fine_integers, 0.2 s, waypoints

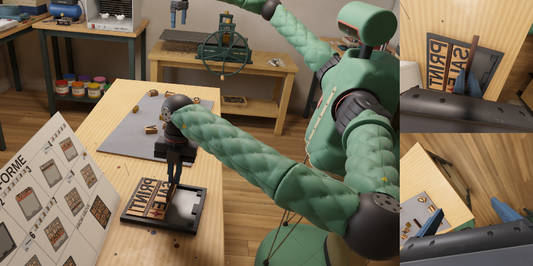R 856 -498 301, 0 0 -100, -22 -98 0, 110. L 616 517 77, 0 4 -100, -100 -3 0, 9. Base. Camera 456 1272 652, 12 -87 -48, -98 -17 8
85620,-49816,30098,31212,-3506,-38,11000,61647,51655,7669,-22295,21701,475,860,0,0,0

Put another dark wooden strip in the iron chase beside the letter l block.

85632,-49799,30095,31211,-3509,-47,11000,60220,54482,6281,-22126,21849,584,574,0,-1,-3
